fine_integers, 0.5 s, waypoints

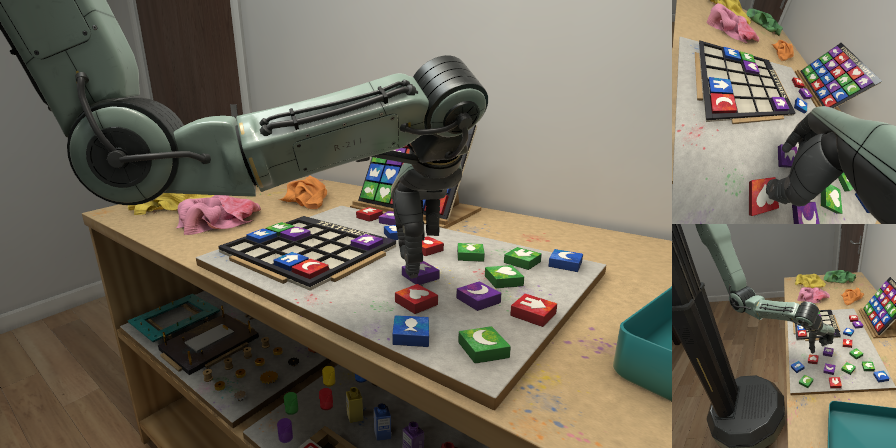R 494 -193 76, -8 -3 -100, 74 66 -8, 33, tips 20 20 149, 19 92 150, 8 52 89, -13 48 79. Base. Camera -26 -542 348, 68 65 -33, 68 -73 -5
49392,-19315,7616,-12593,-28115,861,3278,1980,2039,14885,1940,9219,15005,792,5234,8922,-1318,4818,7937,0,0,0

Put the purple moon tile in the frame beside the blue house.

52993,-29104,6955,-5742,-30858,-10,3286,1987,2015,14886,1932,9181,15004,791,5243,8942,-1320,4816,7948,-1,0,-2
